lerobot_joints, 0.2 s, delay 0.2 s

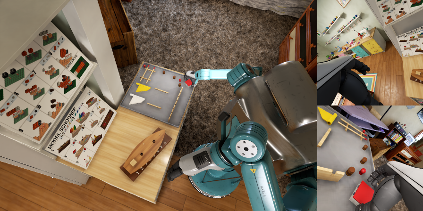R joints -49 14 40 107 7 -46 59, 75 -585 44, 0 -1 -100, 28 -96 1, 60, tips 15 9 125, 21 84 125, 4 84 126. L joints 121 16 -61 84 77 -115 63, 448 71 670, 0 0 -100, -100 0 0, 96, tips 15 12 123, 21 -106 124, 4 -106 125. Torso joints 402. Base. Camera 568 146 1273, -15 -44 -88, -95 33 0
{"right_j1.pos": -48.7, "right_j2.pos": 13.8, "right_j3.pos": 39.5, "right_j4.pos": 107.0, "right_j5.pos": 7.0, "right_j6.pos": -46.3, "right_j7.pos": 58.6, "right_grip.pos": 63, "right_thumb_x.pos": 14.9, "right_thumb_y.pos": 8.9, "right_thumb_z.pos": 124.6, "right_index_x.pos": 21.1, "right_index_y.pos": 84.1, "right_index_z.pos": 125.2, "right_middle_x.pos": 4.4, "right_middle_y.pos": 83.8, "right_middle_z.pos": 125.7, "left_j1.pos": 121.2, "left_j2.pos": 16.1, "left_j3.pos": -60.8, "left_j4.pos": 84.3, "left_j5.pos": 77.4, "left_j6.pos": -115.1, "left_j7.pos": 63.1, "left_grip.pos": 100, "left_thumb_x.pos": 15.2, "left_thumb_y.pos": 12.0, "left_thumb_z.pos": 123.1, "left_index_x.pos": 21.2, "left_index_y.pos": -105.7, "left_index_z.pos": 124.2, "left_middle_x.pos": 4.1, "left_middle_y.pos": -106.2, "left_middle_z.pos": 125.3, "t1.pos": 401.6, "forward.pos": 0.0, "left.pos": 0.0, "turn_left.pos": 0.0}

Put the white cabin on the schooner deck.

{"right_j1.pos": -46.4, "right_j2.pos": 13.3, "right_j3.pos": 38.4, "right_j4.pos": 103.1, "right_j5.pos": 5.3, "right_j6.pos": -43.8, "right_j7.pos": 58.4, "right_grip.pos": 63, "right_thumb_x.pos": 15.0, "right_thumb_y.pos": 9.3, "right_thumb_z.pos": 124.6, "right_index_x.pos": 21.1, "right_index_y.pos": 84.0, "right_index_z.pos": 125.2, "right_middle_x.pos": 4.4, "right_middle_y.pos": 84.0, "right_middle_z.pos": 125.8, "left_j1.pos": 121.2, "left_j2.pos": 16.1, "left_j3.pos": -60.8, "left_j4.pos": 84.3, "left_j5.pos": 77.4, "left_j6.pos": -115.1, "left_j7.pos": 63.1, "left_grip.pos": 100, "left_thumb_x.pos": 15.2, "left_thumb_y.pos": 12.0, "left_thumb_z.pos": 123.1, "left_index_x.pos": 21.2, "left_index_y.pos": -105.7, "left_index_z.pos": 124.2, "left_middle_x.pos": 4.1, "left_middle_y.pos": -106.2, "left_middle_z.pos": 125.3, "t1.pos": 401.6, "forward.pos": 0.0, "left.pos": 0.0, "turn_left.pos": 0.0}
